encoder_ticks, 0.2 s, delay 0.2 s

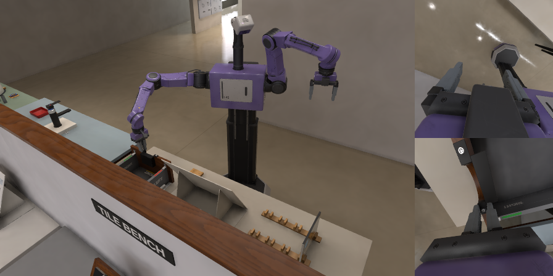R joints 112 73 54 85 72 89 -80, 504 -494 172, 0 0 -100, 89 -46 0, 17. L joints 170 -13 -52 101 47 -100 -22, 346 466 498, 0 0 -100, 0 -100 0, 94. Torso joints 802. Base. Camera 1714 300 1157, -79 -25 -56, -26 96 -6
3320,2876,2658,3011,2863,3066,1136,17,3981,1895,1456,3200,2586,906,1793,94,802,0,0,2048

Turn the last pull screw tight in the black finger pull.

3350,2869,2618,3011,2882,3055,518,17,3981,1895,1457,3200,2587,906,1793,94,802,0,0,2048
